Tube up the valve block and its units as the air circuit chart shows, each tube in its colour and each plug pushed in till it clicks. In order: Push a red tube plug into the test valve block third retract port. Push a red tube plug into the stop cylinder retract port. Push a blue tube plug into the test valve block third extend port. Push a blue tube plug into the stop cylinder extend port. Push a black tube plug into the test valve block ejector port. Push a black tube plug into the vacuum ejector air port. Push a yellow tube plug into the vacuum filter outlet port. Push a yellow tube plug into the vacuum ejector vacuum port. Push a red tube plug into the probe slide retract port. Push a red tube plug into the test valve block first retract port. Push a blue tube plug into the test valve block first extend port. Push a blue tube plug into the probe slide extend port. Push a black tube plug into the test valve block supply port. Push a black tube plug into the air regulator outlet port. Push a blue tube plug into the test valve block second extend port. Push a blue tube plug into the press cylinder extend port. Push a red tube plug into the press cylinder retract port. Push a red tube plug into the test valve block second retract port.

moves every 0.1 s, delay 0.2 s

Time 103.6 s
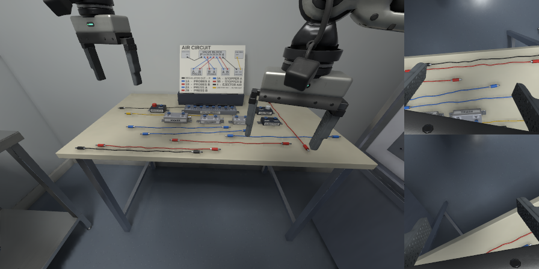C535 R540546309500600500407500537110e593503262 L448527347500600500407500537110e407487289 E521535

hold
R500497500 L500497500
R500491500e500491500 L500491500e500491500
R500482500e500482500 L500482500e500482500
R500476500e500478500 L500477500e501478500
R500476500e499478500 L500476500e501478500
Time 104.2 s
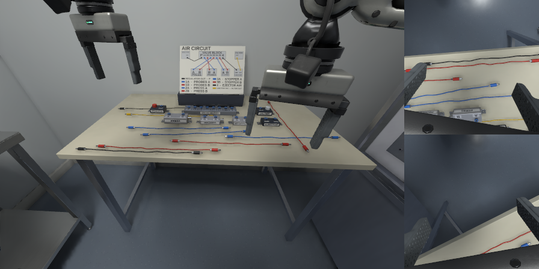C535 R540545309500600500407500537110e593503262 L448527347500600500407500537110e408487289 E521535

R500477500e499478500 L500477500e501478500
R500479500e500479500 L500479500e500479500
R500484500e501481500 L500484500e498481500
R500493500e501488501 L500493500e498488500
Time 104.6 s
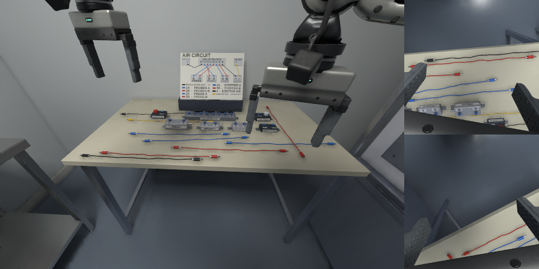C535 R540544309500600500407500537110e593502262 L448526347500600500407500537110e408486289 E521535

R500499500 L500499500
hold
hold
hold
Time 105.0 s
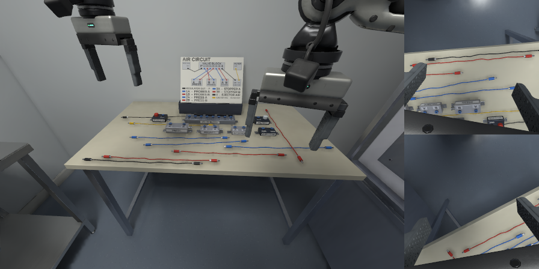C535 R540546309500600500407500537110e593503262 L448528347500600500407500537110e407487289 E521535

hold
B506500507
B519500523
L499501502 B534501540
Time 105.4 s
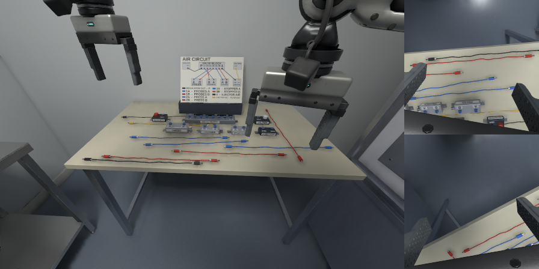C535 R540546309500600500407500537110e593503262 L448527347500600500407500537110e407487290 E521535

R499502504 B545502553
B551503561
L499500500 B552503563
B547503557
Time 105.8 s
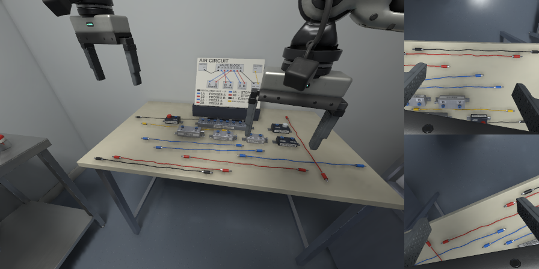C535 R539546309500600500407500537110e593503257 L448527347500600500407500537110e408487289 E521535

B538502545
B524501530
B510500513
R501498497 L501498497 B507500501
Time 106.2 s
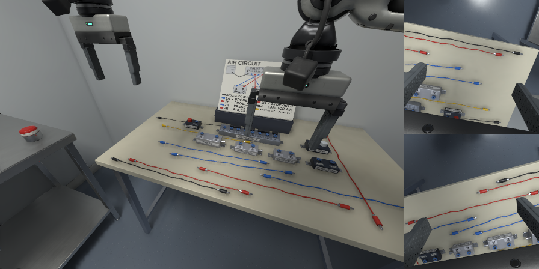C536 R539546309500600499407500537110e593503262 L448527347500600500407500537110e407487288 E521535

B516500498
B530500500
L501503505 B542500502
B552500502
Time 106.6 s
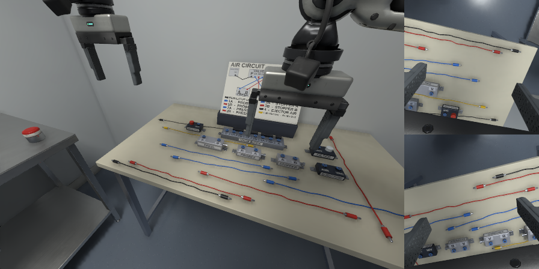C535 R540546309500600500407500537110e594503263 L448527347500600500407500537110e407487290 E521535

R500500500 B558500501
B561500501
B562500502
B560500502
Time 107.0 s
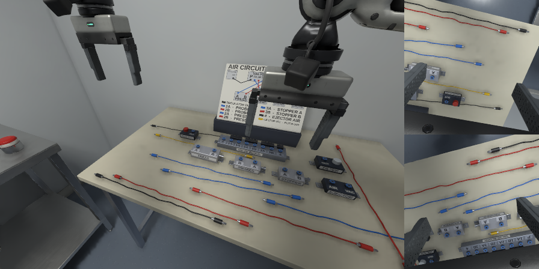C535 R540546309500600500407500537110e593503262 L448527347500600500407500537110e407487289 E521535

B556500502
B549500501
B539500501
B528500501
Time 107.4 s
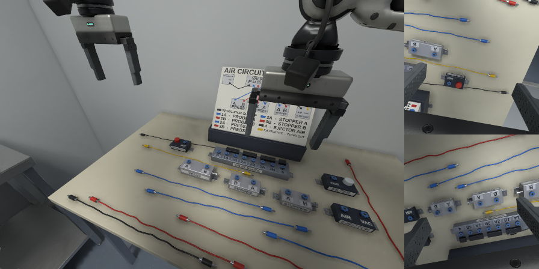C535 R540546309500600500407500537110e593503262 L448527347500600500407500537110e407487289 E521535

B516500500
hold
hold
hold
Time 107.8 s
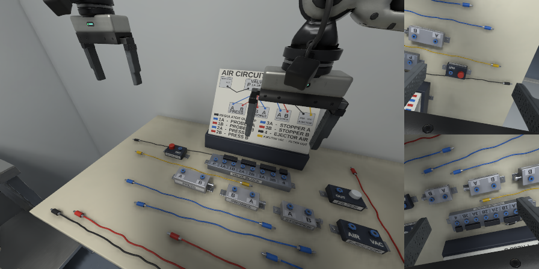C535 R539546309500600500407500537110e593503262 L448527347500600500407500537110e407487289 E521535

hold
hold
hold
hold
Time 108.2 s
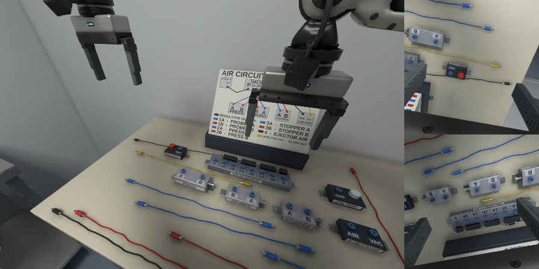C535 R539546309500600500407500537110e593503262 L448527347500600500407500537110e407487289 E521535

E494503
E474512
E446526
E426535
E426535
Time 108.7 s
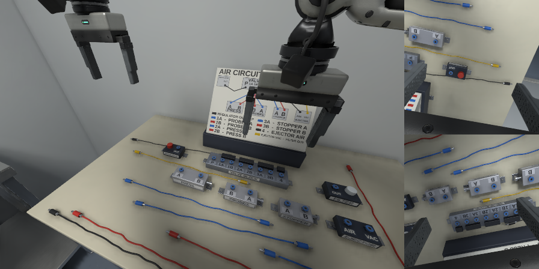C537 R535545311500600500405500532110e591502268 L441527344500600500405500532110e404486284 E518537

E448525
hold
hold
hold
